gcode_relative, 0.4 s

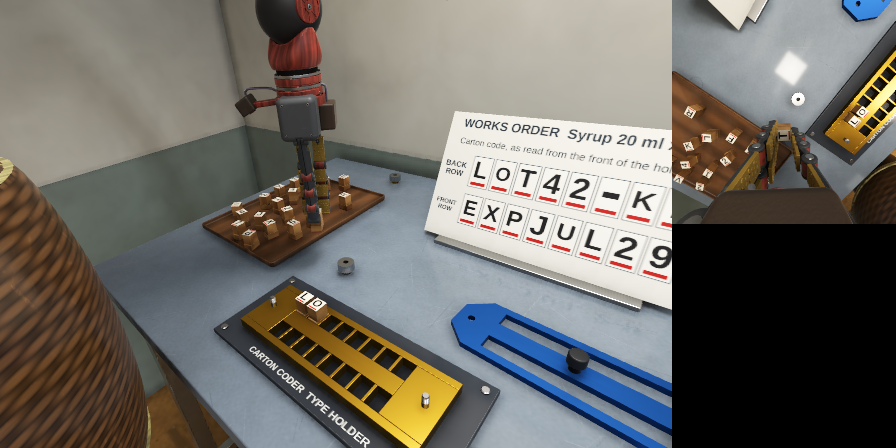R 459 -222 108, 1 1 -100, -97 -24 -1, 19. Base. Camera -24 -451 370, 81 33 -49, 32 -94 -9

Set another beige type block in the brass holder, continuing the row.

G91 G1 X-100.8 Y-48.8 Z-1.3 A-0.2 B0.2 C-23.8 S11.3
